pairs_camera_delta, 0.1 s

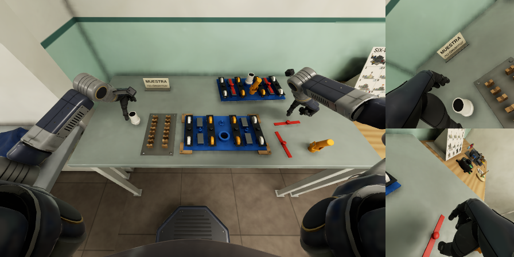R 496 -73 693, 0 57 82, 99 -8 6, 32, tips 15 14 125, 15 80 126, 6 43 74, -10 40 66, -21 39 60. L -290 -95 667, -1 58 81, -1 81 -58, 96, tips 15 12 123, 21 -104 125, 4 -106 125, -12 -107 121, -27 -101 104. Base. Head 0 55. Camera 1445, 0 -57 -82

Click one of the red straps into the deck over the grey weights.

R: position x=+0 y=+2 z=+1 rotation rx=-0.1 ry=+0.0 rz=+0.0 grip=-6 thumb thumb_x=+0 thumb_y=+6 thumb_z=+0 index index_x=+0 index_y=-5 index_z=+0 middle middle_x=+0 middle_y=+0 middle_z=-1 ring ring_x=+0 ring_y=+0 ring_z=+0 little little_x=+0 little_y=+0 little_z=-1 | L: position x=+0 y=+0 z=+0 rotation rx=-0.1 ry=+0.0 rz=+0.0 thumb thumb_x=+0 thumb_y=+0 thumb_z=+0 index index_x=-1 index_y=-2 index_z=-1 middle middle_x=+0 middle_y=+0 middle_z=+0 ring ring_x=+0 ring_y=+0 ring_z=+0 little little_x=-1 little_y=-3 little_z=-2 | base forward=+0 left=+0 turn_left=+0.0 | head pan=-0.1 tilt=-0.1
